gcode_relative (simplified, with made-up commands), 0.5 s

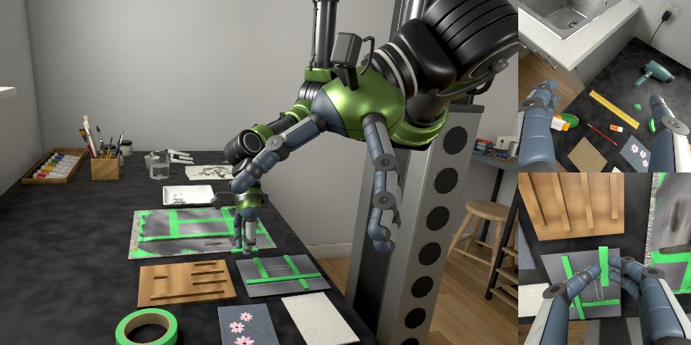R 307 8 58, 1 -1 -100, 1 -100 1, 8, tips 0 -13 145, 12 13 146, -12 11 146. L 376 479 367, 58 40 -71, 57 -82 0, 126, tips 0 75 145, 12 -74 147, -12 -74 147. Base. Camera 501 760 486, -26 -92 -29, -96 26 6

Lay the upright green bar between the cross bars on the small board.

T1 G91 G1 X-55.5 Y12.5 Z-7.5 A0.0 B0.0 C0.0 S0.0
T2 G91 G1 X-0.3 Y-0.1 Z0.1
